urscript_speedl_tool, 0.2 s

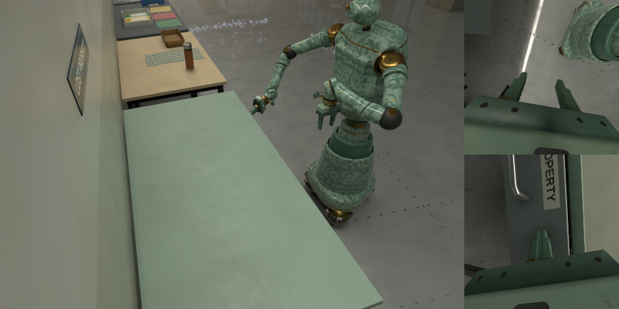R 79 1045 1703, -67 34 -66, -25 -94 -23, 0. L 439 879 1312, 0 100 -1, 91 0 41, 58. Base. Camera 1791, -2 63 78, 100 3 0

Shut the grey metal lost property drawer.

speedl(in_tool([-0.002, 0.001, 0.003, 0.00, 0.00, 0.00]), a=5) # right
rq_move(255) # right
speedl(in_tool([0.000, 0.000, 0.000, 0.00, 0.00, 0.00]), a=5) # left
rq_move(120) # left
set_base([0.000, 0.000, 0.00])
